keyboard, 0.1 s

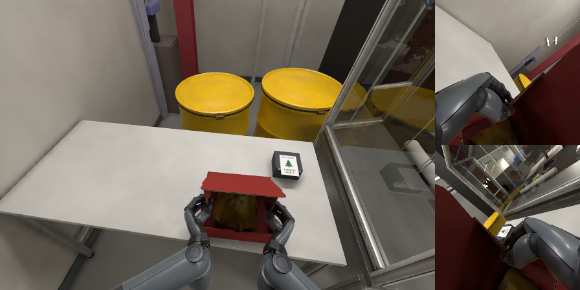R 180 613 308, -31 16 94, 95 11 29, 4, tips 18 37 123, 25 59 125, 6 57 124, -13 54 120. L -35 615 330, 53 16 83, 84 -13 -52, 4, tips 18 -39 123, 25 -59 125, 6 -59 124, -13 -52 121. Base. Head 7 46. Camera 769, 0 72 70, 100 0 0

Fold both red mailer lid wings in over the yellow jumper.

R> f3 s1 x4 L> f3 s1 x4
